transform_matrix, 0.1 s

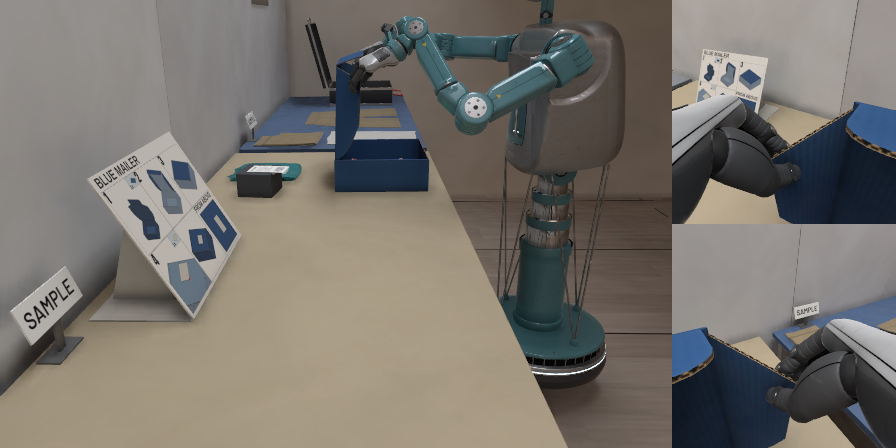R 642 -194 321, 49 35 -80, 62 -79 3, 0, tips 16 43 122, 22 55 125, 4 56 124. L 643 187 320, 49 -36 -79, -62 -78 -4, 0, tips 15 -42 123, 19 -55 125, 4 -55 124. Base. Camera 614 1848 503, 5 -94 -34, -100 -5 -2
right matrix: 0.615 0.615 0.493 0.642 0.507 -0.788 0.351 -0.194 0.604 0.034 -0.796 0.321; gripper: 0.000; thumb: 0.016 0.043 0.122; index: 0.022 0.055 0.125; middle: 0.004 0.056 0.124
left matrix: 0.605 -0.624 0.495 0.643 -0.513 -0.781 -0.357 0.187 0.609 -0.038 -0.793 0.320; gripper: 0.000; thumb: 0.015 -0.042 0.123; index: 0.019 -0.055 0.125; middle: 0.004 -0.055 0.124
base: 0.000 0.000 0.000

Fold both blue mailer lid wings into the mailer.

right matrix: 0.615 0.615 0.493 0.642 0.507 -0.788 0.351 -0.190 0.604 0.034 -0.796 0.319; thumb: 0.021 0.058 0.116; index: 0.020 0.042 0.119; middle: 0.004 0.050 0.121
left matrix: 0.608 -0.625 0.490 0.643 -0.512 -0.780 -0.360 0.183 0.607 -0.032 -0.794 0.320; thumb: 0.020 -0.059 0.116; index: 0.019 -0.039 0.118; middle: 0.004 -0.049 0.122
